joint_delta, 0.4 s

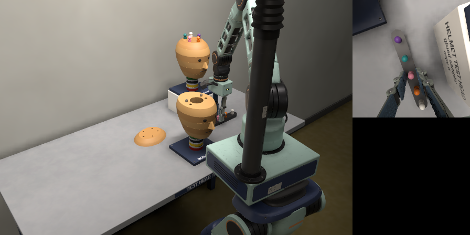R joints 28 42 10 109 -13 31 -105, 471 -158 39, 0 0 -100, 100 9 0, 28. Torso joints 341. Base. Camera -661 691 851, 76 -42 -50, -49 -87 -1

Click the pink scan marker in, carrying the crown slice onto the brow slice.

R499500499501501499502472 B500500500
